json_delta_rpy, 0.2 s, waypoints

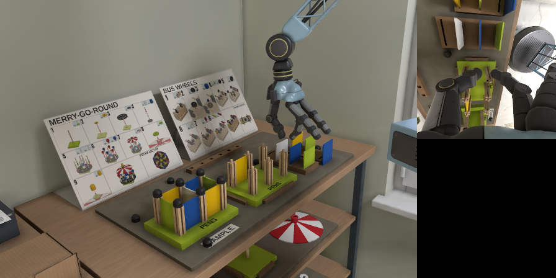R 662 140 161, -10 -4 -99, -92 -38 11, 17, tips 0 -22 176, 30 125 157, 0 19 178, -30 125 156. Camera -377 849 627, 86 -36 -36, -40 -91 -5

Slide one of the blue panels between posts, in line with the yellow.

{"arm": {"position": {"x": 2.0, "y": -58.3, "z": -0.2}, "rotation": {"roll": -0.3, "pitch": -0.4, "yaw": 0.0}, "grip": 0.12, "thumb": {"thumb_x": 0.0, "thumb_y": 0.6, "thumb_z": -0.7}, "index": {"index_x": 0.0, "index_y": -0.1, "index_z": -0.5}, "middle": {"middle_x": 0.0, "middle_y": -0.4, "middle_z": 0.1}, "ring": {"ring_x": 0.0, "ring_y": 0.1, "ring_z": -0.1}}}
